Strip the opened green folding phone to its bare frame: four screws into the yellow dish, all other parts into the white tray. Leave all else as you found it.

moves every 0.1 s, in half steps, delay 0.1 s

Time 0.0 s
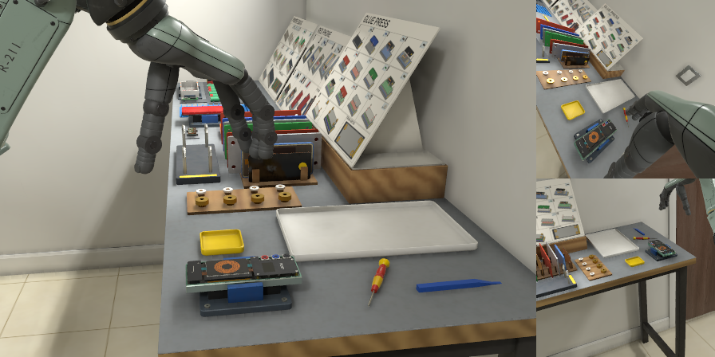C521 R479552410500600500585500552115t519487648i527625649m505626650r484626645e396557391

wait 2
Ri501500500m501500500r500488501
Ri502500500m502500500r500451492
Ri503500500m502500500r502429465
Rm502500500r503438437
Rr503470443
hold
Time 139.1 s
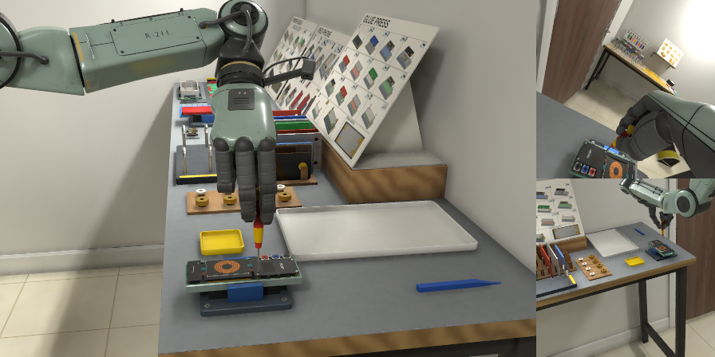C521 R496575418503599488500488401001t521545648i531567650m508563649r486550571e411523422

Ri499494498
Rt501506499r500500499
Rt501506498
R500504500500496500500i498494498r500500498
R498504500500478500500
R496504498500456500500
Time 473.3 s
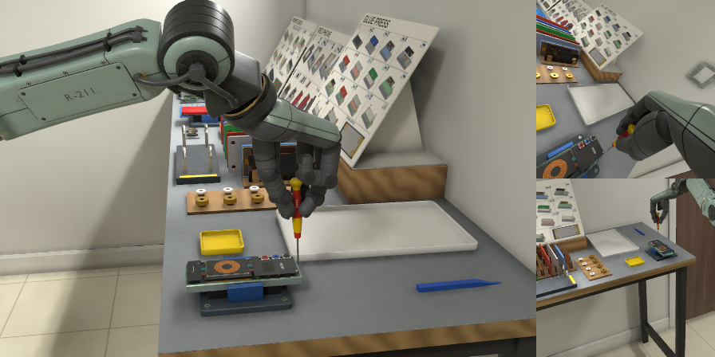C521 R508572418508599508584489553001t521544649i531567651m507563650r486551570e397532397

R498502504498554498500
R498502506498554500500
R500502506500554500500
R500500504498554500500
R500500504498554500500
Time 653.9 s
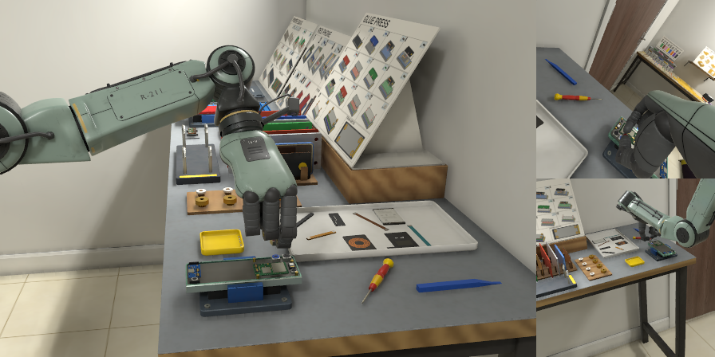C521 R503594431506600498535496407000t522542629i524567631m508554576r487551568e408550423

R576504551500426498500
R582508553502426498500
R584508553502426498500
R580508553502426498500
R578508551502428496500
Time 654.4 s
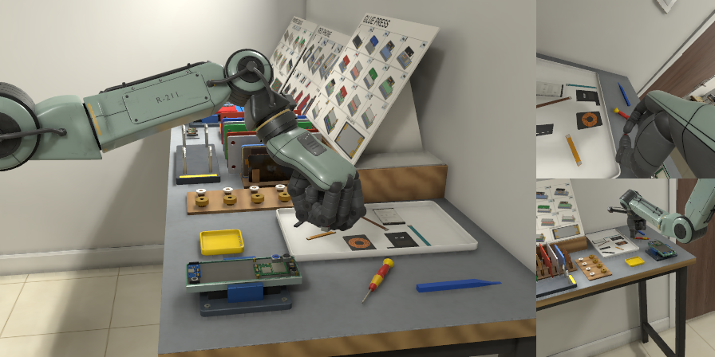C521 R524595445505600501587497450000t522542629i524567631m508554576r487551567e413548423

R573510546504436496500
R561520540504446498500
R551530532502458498500
R539538525502470496500
R527538517504480496500
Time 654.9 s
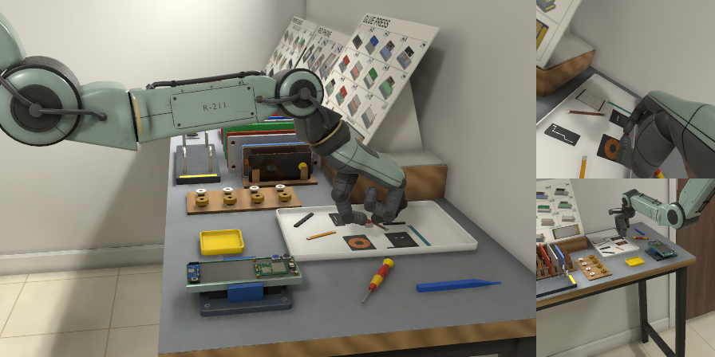C521 R542600457503600504600497504000t522542629i524567631m508554576r487551567e428539424

R512530508
R502520502t501504498i501497498
Rt500501500i500499500
R500502500500500500500t500499500i500501500
hold
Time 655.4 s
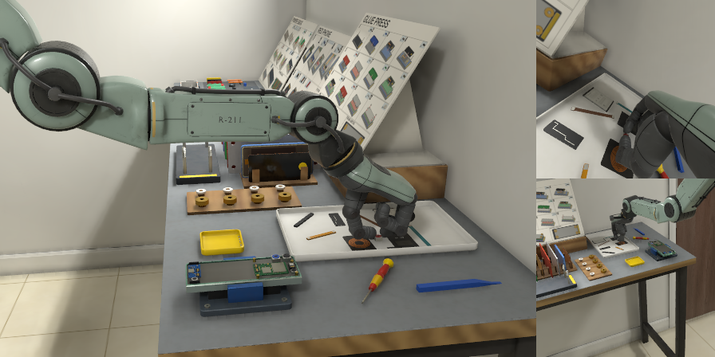C521 R546607459504600506599495512000t522542629i525568631m508554576r487551567e433535424

Rt500498500i500502500
Rt500496500i499505500m500499504r500498504
Rt500496500i499506500m500500507r500499506
Rt500498500m500500507r500499507
Rm500500507r500499507
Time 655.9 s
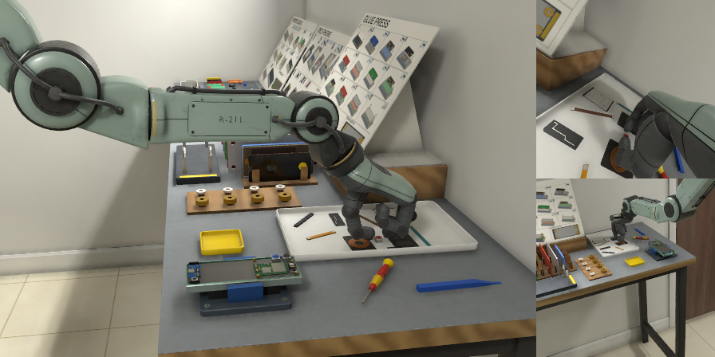C521 R546607459504600506599496513006t522538629i524572631m508553579r487550571e433535424

Rm500500504r500499506
Rr500499504
Rm500500502r500499502
Rm500500502
Rm500500502r500500501
Rm500500502
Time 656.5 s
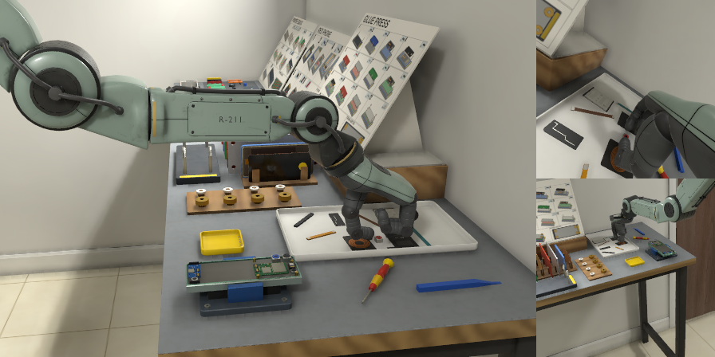C521 R546607459504600506599496512007t522538629i524575631m508553588r487548579e433535424

hold
Rm500499501
R498494500m500499501
R498478498
R490464494500504500500t500501499i500499499
R475458481500516500500
R459458471500528500500t500501500
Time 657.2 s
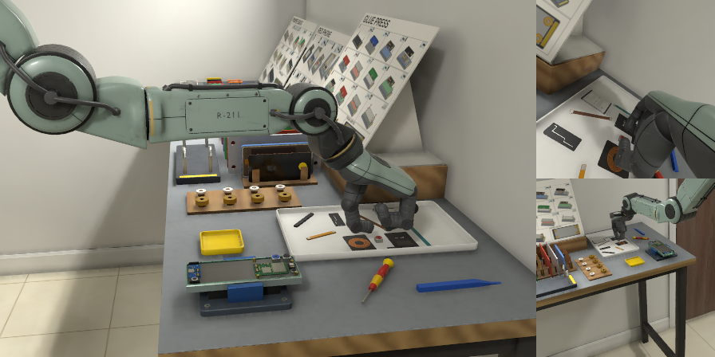C521 R545603459504600506599495511007t522538629i524575631m508552589r487549580e431537423

R449466464502540500500
R443476462502552500500
R441488460500560500500
R439496460500564500500
R435500456500570500500
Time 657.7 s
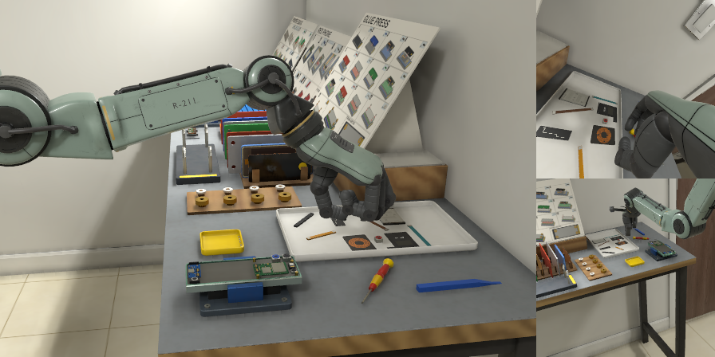C521 R531594449507600506595495470005t522539629i524574630m508552589r487549580e416547422

R433500456500572500500
R433498454500574500500
R433498454500574500500
R439502460500568500500
R447510464500560502500
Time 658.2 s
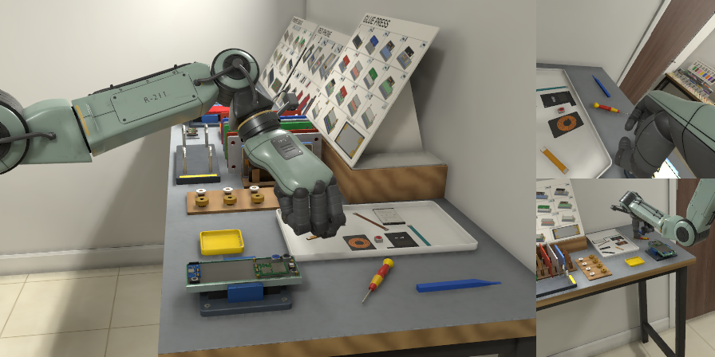C521 R513594436512599502555495417005t522539629i524574630m508552589r487549580e408550423

R455518468500552502500
R463520475500542502500
R475516483500526502500
R490506494498512502500
hold
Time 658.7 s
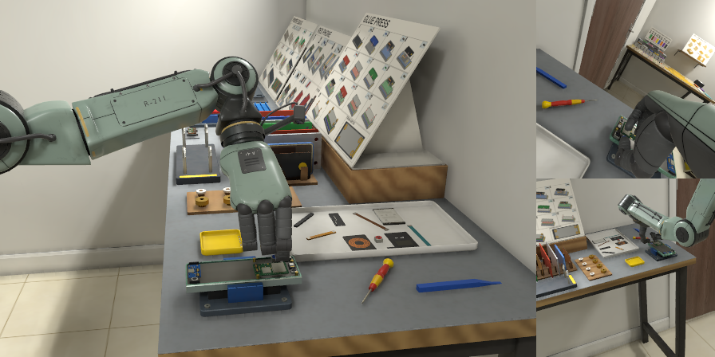C521 R502598429512599498515496401005t522539629i524574630m508552589r487549580e408550423

R502500500500500502500
R500502500
hold
hold
R500504500
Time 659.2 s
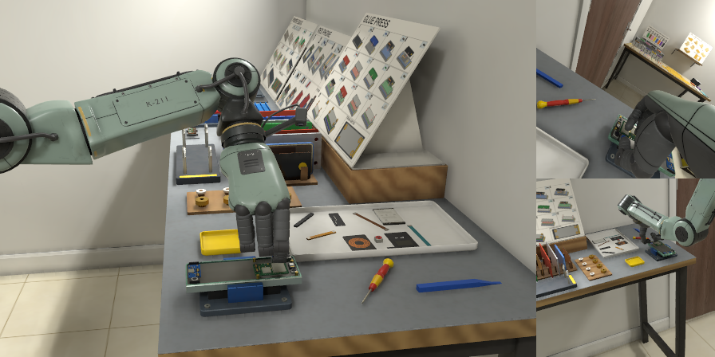C521 R502598428511599497514496401005t522539629i524574630m508552589r487549580e409550424

R500508500
R500510500
R500508500
R500504500
hold
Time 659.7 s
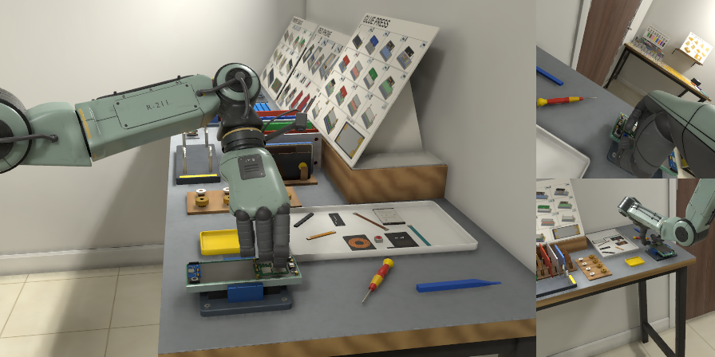C521 R502600428511599497514496401005t522539629i524574630m508552589r487549580e409550424

hold
Rt500502500i500498500
Rt500504500i500495501
hold
Rt500504500i500495500
Rt500499499i501494499
Ri501494499
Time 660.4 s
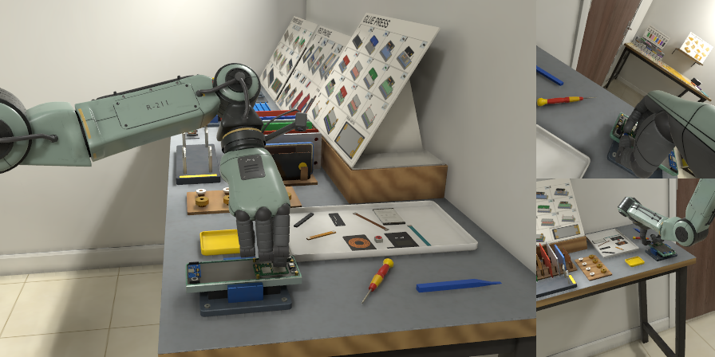C521 R502600429511599497514496401000t522542629i524569631m508552589r487549580e409550424

R500502500t500500499i500499499
Rt500503499i500498498m500500499r500500499
Rt501506498i501496497m500500496r500500496
hold
Rm500500496r500500496
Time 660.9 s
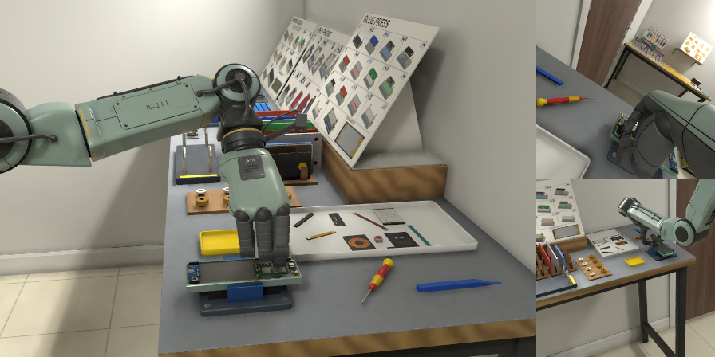C521 R502600428511599497514496401000t522542628i525568631m508552587r487549577e409550424

Rm500500496r500500497
R500500500m500500496r500500497
R500496500m500500496r500500497
R500488500500500502500m500500496r500501497
R502476500500500506500
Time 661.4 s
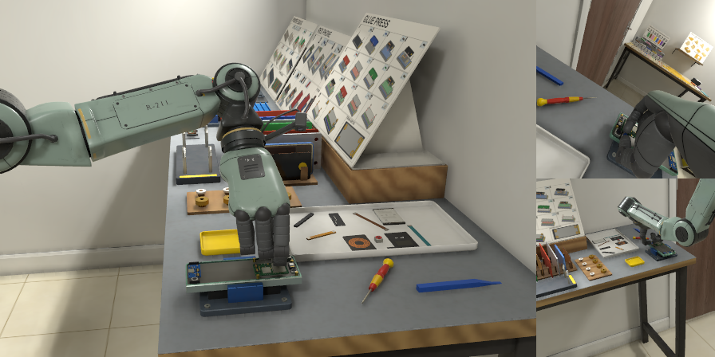C521 R501600428511599497514496401000t522542629i525568631m508553581r487549573e409550424

R502472500498500510500m500500497r500501497
R502484500
Rm500501497r500501497
hold
hold
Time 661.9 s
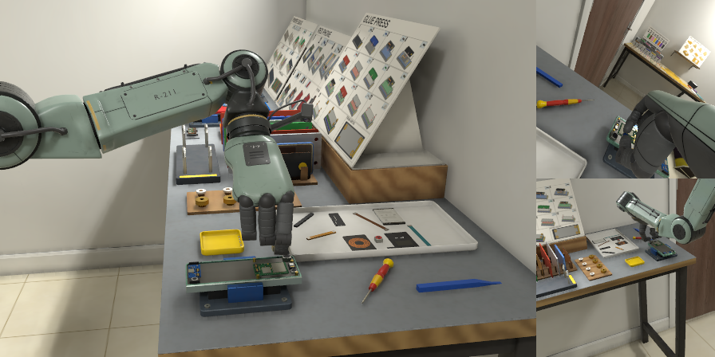C521 R502596429506600496514495401000t522542629i525568631m508553577r487550568e412548425

R516494513500480500500
R533488529500456500500
R547490542500442500500
R556496548500434500500
R566500556502428500500
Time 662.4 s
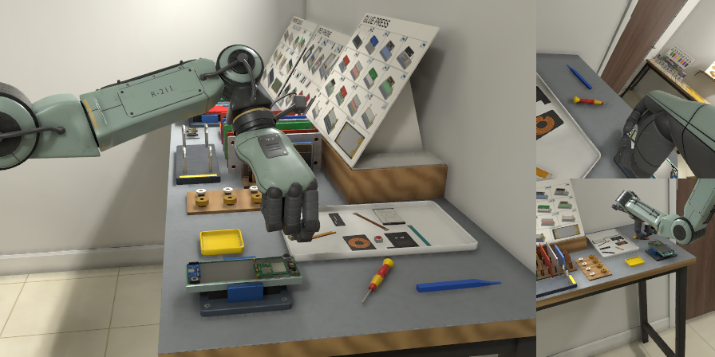C521 R510594435506600498547495412000t522542629i525568631m508554576r487551568e411549425

R574506562502426498500
R578508565502424498500
R578510565502424498500
R576508565502426496500
R572510562504430496500
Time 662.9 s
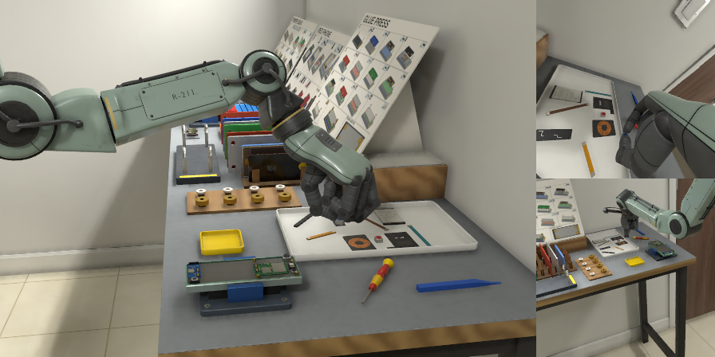C521 R530596453504600502593497463000t522542629i525568631m508554576r487551568e417545426

R562516554504440498500
R551524544502452498500
R539534533504464498500
R529540525504476498500
R516536515502488498500
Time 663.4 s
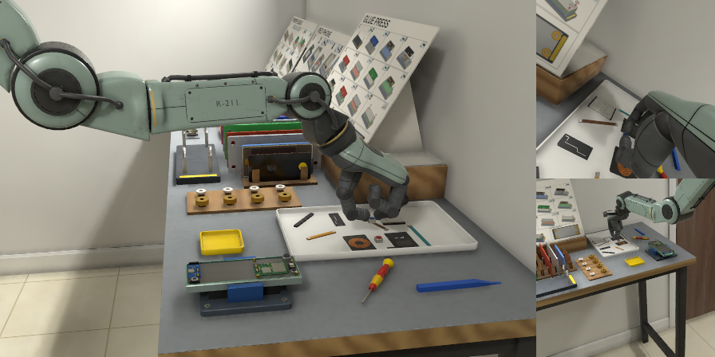C521 R545603465503600505600497509000t522542629i525568631m508554576r487551568e432536427

R506526506i500496498r500501500
R500514502t500502499i500499499
R498504500502500498500t500499500i500501500r500499500
Rr500499500
R500500500t500498500i500501500
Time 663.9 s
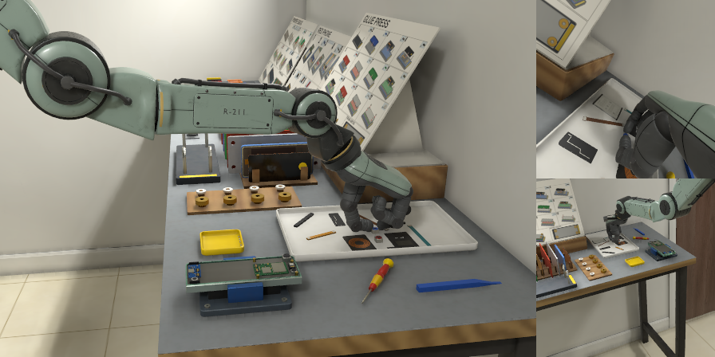C521 R546607467504600506599496512000t522542629i525568631m508554576r487551568e435533428

Rt500497500i499505500m500499504r500499503
R500500500t500496500i499506500m500498508r500499506
Rt500498500m500498509r500497508
Rm500500507r500499507
Ri500501500m500501506r500500506
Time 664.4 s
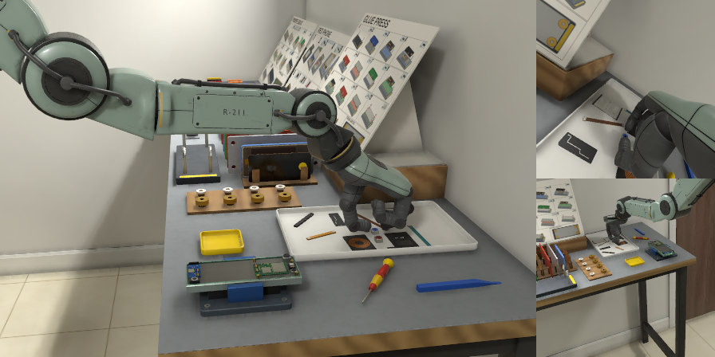C521 R546607467504600506599496512006t522538629i524574631m508551584r487548575e435533428

hold
hold
Rm500500502r500500501
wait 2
R498482498
R494466496t500501500i500498500
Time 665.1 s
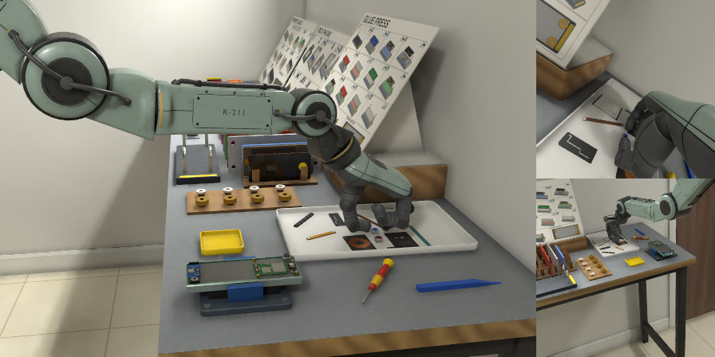C521 R546607467504600506599496512007t522538629i524575631m508552590r487549579e435533428

R483458481i500498499
R467456467498500500500t501500500i500499500
R451464454i500499500
R442474446498498502500t501503499i501496499m500500498r500500498
R432484436496498502500t500507497i501493497m500499496r500500496
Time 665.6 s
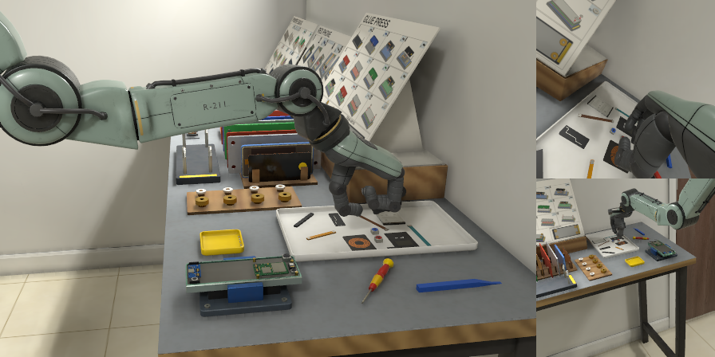C521 R539597460504600505599495512005t523538629i524573631m508552590r487549580e425541423

R426492430t499500500i499500500m499500500r500500501
R422498425496498504500t499499501i499503501
R420498425496498504500m500501502r500500503
R428502430m500501501
R438510440498500502500
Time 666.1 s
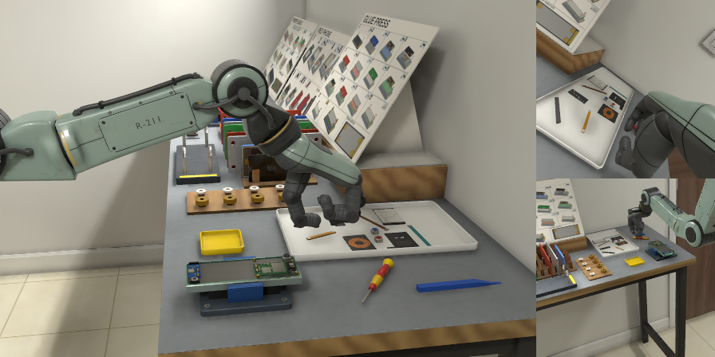C521 R519594441504600502599496514003t522540628i524572630m508552589r487549580e404553413

R452518452496500502500
R463522465
R477518477
R488510490
hold
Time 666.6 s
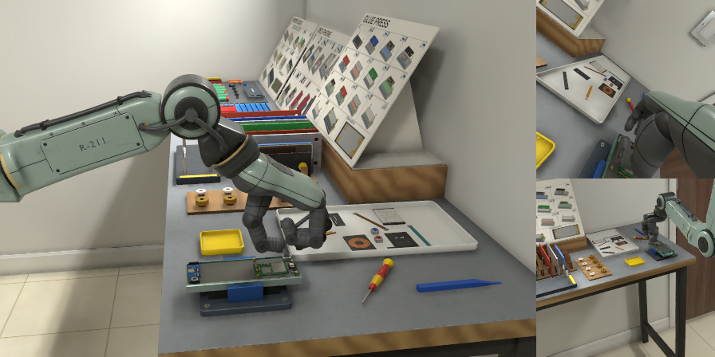C521 R506598429503600501599496514004t522540629i524573630m508553590r487549580e391557409

hold
R502506500498498502500
R502512500
R500512500
R500506500
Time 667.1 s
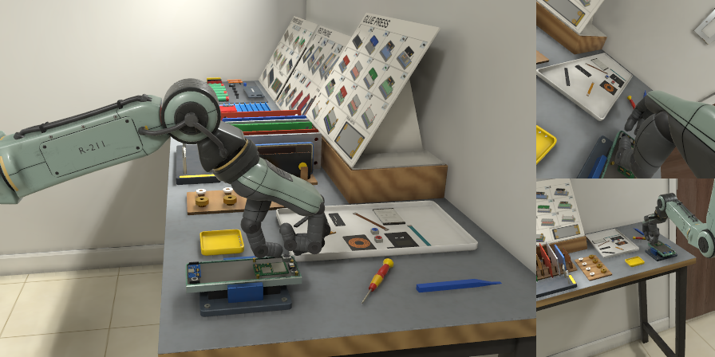C521 R506599429502600500599498515004t522540629i524573630m508553590r487549580e391557409

R500502500
hold
hold
Rt500504500i500497500
Rt500506500i500495500
hold
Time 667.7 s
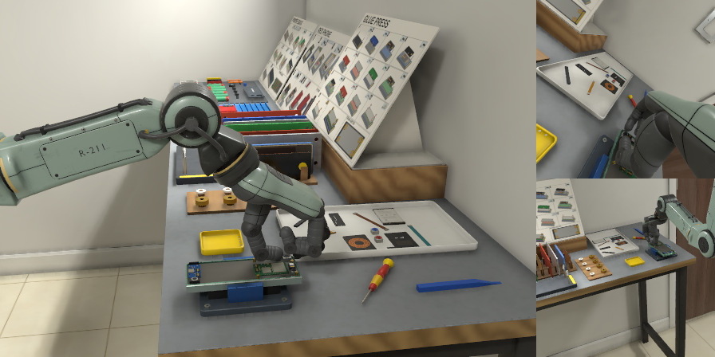C521 R506600429502600500599498515002t522542629i524572631m508553590r487549580e391557409

Rt500499500i500495500
Rt500500499i500499499
Rt501502498i501497498m500500498r500500498
R500502500t501504498m500500496r500500496
hold
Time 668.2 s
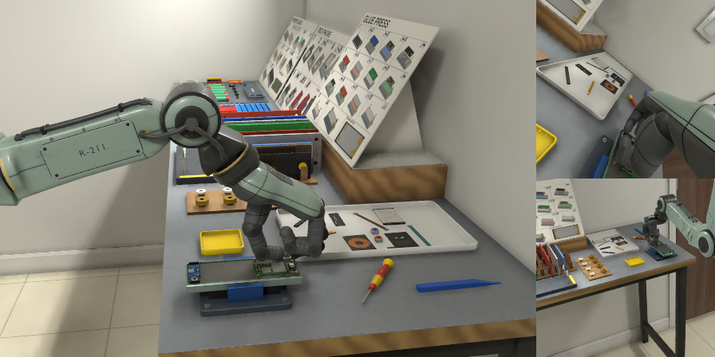C521 R506600429502600500599498515000t522542629i525568630m508553589r487549579e391557409

Ri500497499m500500496r500500496
Rt500505498i500496498m500500496r500500497
R500498500t501506498r500500497
R500494500m500500496r500500497
R500484500
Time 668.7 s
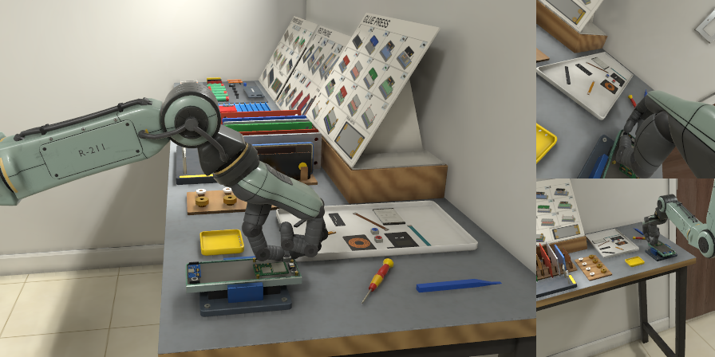C521 R506600429502600500599498515000t522543629i524569630m508553582r487549573e391557409

R500474500i501495498m500500496r500501497
R500476500
R500488500m500500497r500501497
R500496500m500501497r500501498
hold
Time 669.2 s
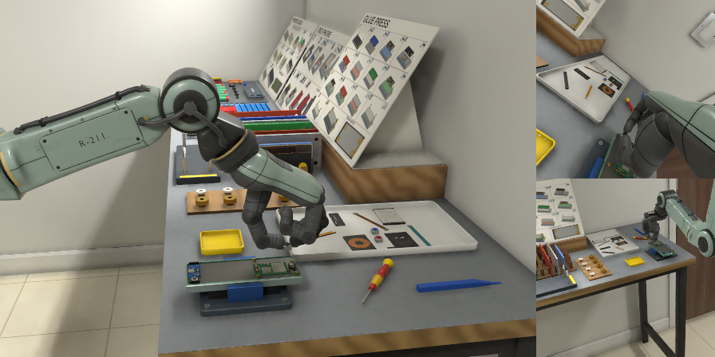C521 R506595429503600500599498515000t522543629i525569631m508553578r487550569e392556409

Rr500502499
R504498512
R511490530
R522490555
R531496579500502500500
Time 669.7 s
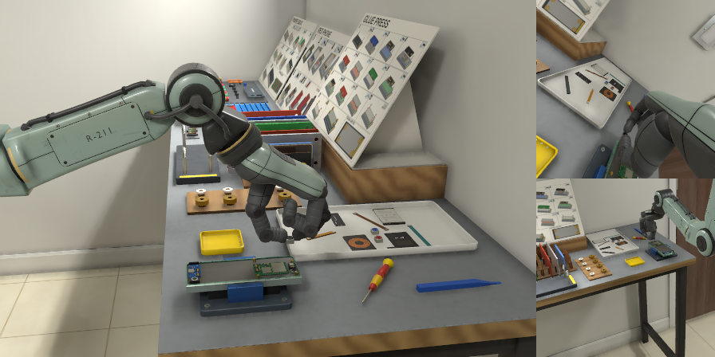C521 R508594433502600500599498515000t522543629i525569631m508554576r487552568e394556409

R537502595
R539506601
R539510603
R539512603502502500500
R535518591
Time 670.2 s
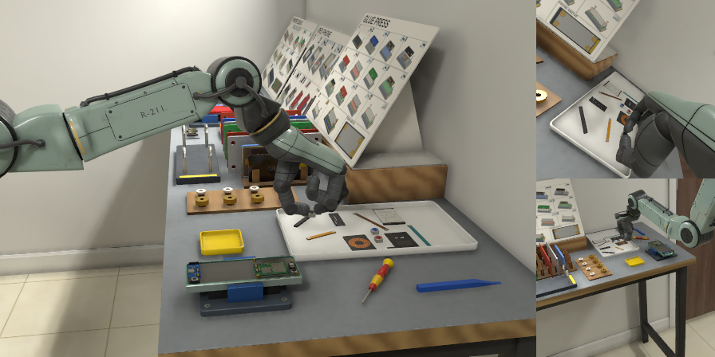C521 R518596460502600500599498514000t522543629i525569631m508554576r487552568e407551419

R528528573
R518536555500500498500
R513538536
R507536522
R504528508
